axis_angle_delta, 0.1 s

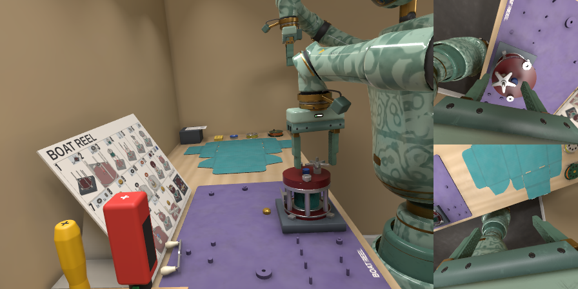R 391 -237 371, 0 0 -100, 0 -100 0, 110. L 368 265 148, 0 -1 -100, 97 24 0, 68. Base. Camera 446 907 358, 21 -95 -24, -98 -19 -10

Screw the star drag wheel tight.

right position: 0.0 0.0 0.0
left position: -0.2 0.1 0.0; rotation: 0.00 0.00 1.00 26.8
base: 0.0 0.0 0.0
